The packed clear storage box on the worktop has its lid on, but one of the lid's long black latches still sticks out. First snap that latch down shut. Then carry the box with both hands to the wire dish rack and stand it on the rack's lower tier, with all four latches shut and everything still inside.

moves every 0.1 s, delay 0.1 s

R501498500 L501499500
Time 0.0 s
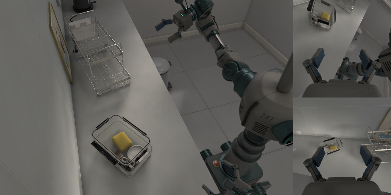C549 R519632455419538455453503588096e585665534 L559686326457548576567460563096e639713266

R502495500 L502496500
R504488500500500501500e506487501 L502488500500500501500e503487499
R504480501e511477502 L502479500e505476499
R505473502e514468502 L503473500e503471500
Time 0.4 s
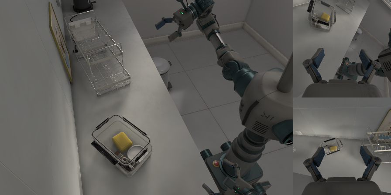C549 R519629455419538455453503588096e586663534 L559682326457548576567461563096e639710265

R503474501e513467501 L503474500e501474501
R500476499e511469501 L501476500e501475501
R500480499e509472501 L500480500e502477501
R500479500e509473501 L500480499e502477501
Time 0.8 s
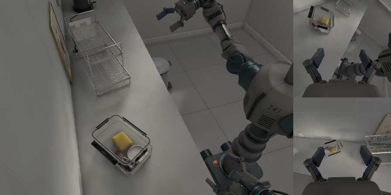C549 R520619455419538455453502588096e592649535 L560672326457548576567461563096e641698265

R501479500e509473501 L501480499e502478501
R500484499e508475501 L501484500e503480501
R500490499500500500500e505483502 L500491500e505484501
R500496500e502492501 L500497499500500499500
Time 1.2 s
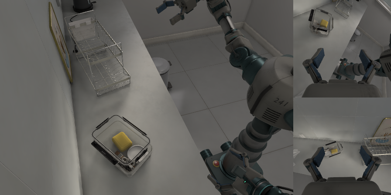C549 R519611455419538455453503588096e596638535 L560665326457548576567461563096e642689266

hold
L501499500
hold
hold
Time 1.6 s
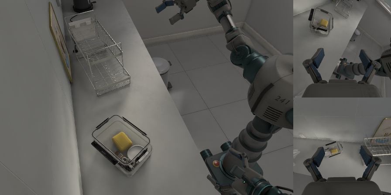C549 R519611455419538455453503588096e596636536 L559665325457549576567460563096e643687266

B503497499
B511489496
B522478493
B531468490
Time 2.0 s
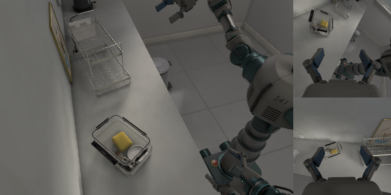C549 R518610456418538456454502589096e595636537 L557665326457548577568460562096e640687267

B536462488
B538461487
B535465488
B528472490
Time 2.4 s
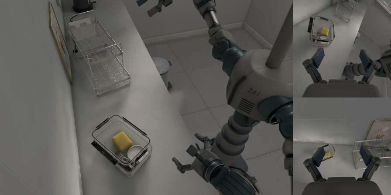C549 R496612473417538459457503590096e579638548 L531665342461549578569460560096e615687277

B518483493
B508494497
hold
hold
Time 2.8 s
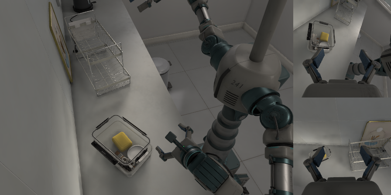C549 R489612480417538460458503591096e573635554 L522664348462549578570460559096e603687282

hold
hold
R497501506
hold
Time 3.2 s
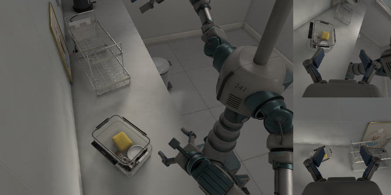C549 R491611477416538461458502591096e573635554 L523665345462548579570460559096e603687282

hold
hold
hold
R506511491502493499500 L497506497499501501460 B500500500
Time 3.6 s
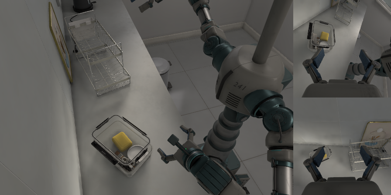C549 R490611479416538460458503591096e572636555 L523665347462549579570460559096e603687282

R511523483503485498500 L493513496498503502460
R511528482504483498500 L490515497497503502460
R511528483504483498500 L489515497497503502460
R512528482504482498500 L491515496497503502460
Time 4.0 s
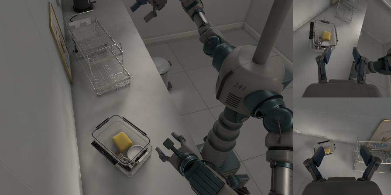C549 R494621473427542446441500581096e565647556 L519670346464550578574464557052e601689283

R512528482504482497500 L492515496497503502460
R512528482504483497500 L491514496497503503472
R513529482504483497500 L490515496497503503500
R513528482504482498500 L491515496497503502500
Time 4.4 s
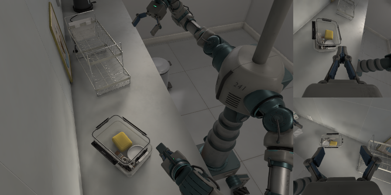C549 R499634465445548432422498562096e553664553 L514678344466552578578469555000e599691285

R513528482504482498500 L491515496497503502500
R513528483504483497500 L491515496497503502500
R513529483504483497500 L491515496497503502500
R513528483504482498500 L491514496497503503500
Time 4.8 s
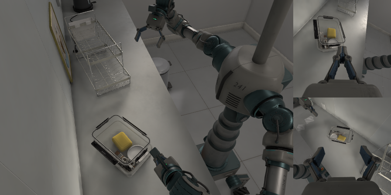C549 R504647457466553423408498539096e547675549 L510685342468555578581473552000e596694287

R513528482504482498500 L491515496497503503500
R511528480504483497500 L491515496497503502500
R509528476505483498500 L491515496497502502500
R505527470506484500500 L491514496497502502500
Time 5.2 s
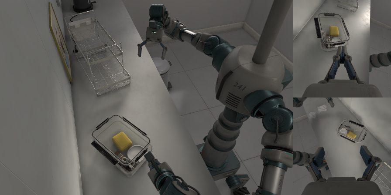C549 R508660449488559420401499514096e543681545 L505692341470557577584478549000e593696289

R502526465508486502500 L491514496497503502500
R499526460510487504500 L491513496498503503500
R497526457510487505500 L492513496498502503500
R497525455510487504500 L493513496498502503500
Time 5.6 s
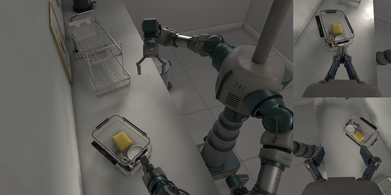C549 R508672433503569427400496492096e529686532 L501699339471558576587483546000e590698291

R497525456510487504500 L492513496498503502500
R497525456509488505500 L492513496497503502500
R496526456509488505500 L492513497497502503500
R496526456509487505500 L492512497498502503500
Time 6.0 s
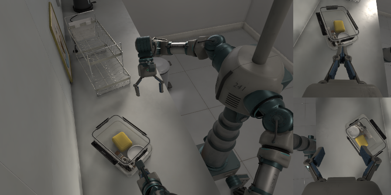C549 R506684414512579440405493471096e515689511 L497705337473560575590488543000e588699293

R496526457509487504500 L492513497498503503500
R496525457509488504500 L491513497497503503500
R495525457509488505500 L491512498497502502500
R495525457509488505500 L492512498498502502500
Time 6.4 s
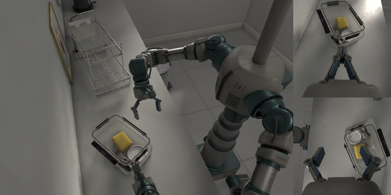C549 R504696394519587455413493451096e508690489 L493712336473562574592492539000e585700295

R495525458509488505500 L492513498498503503500
R495526458509488505500 L492513497497503503500
R495525458509488505500 L492512497497502502500
R495525458509488505500 L492512498498502502500
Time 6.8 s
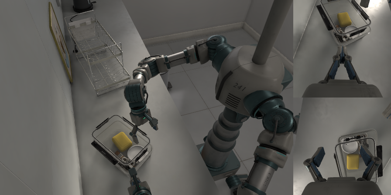C549 R502708375520594472425497434096e506687466 L489718334474563573593497535000e582701297

R495523461508488505500 L492512499498502502500
R497513477504493503500 L495507500498502502500
R499503493501498502500
hold
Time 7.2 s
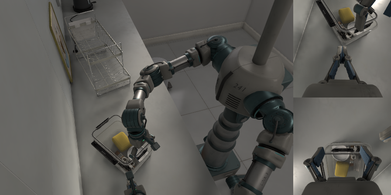C549 R500716362519597485435501424096e509682446 L486723333475564573595500532000e578702299

hold
hold
hold
R501498501 L501497501
R501497502 L502497501
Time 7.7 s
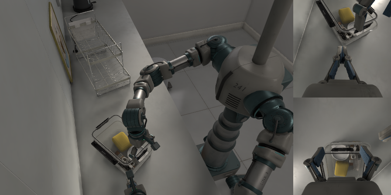C549 R500716362518597485435500424096e509682446 L486723333475564573595500532000e578702299

R501497502
hold
hold
R500509501 L498519504
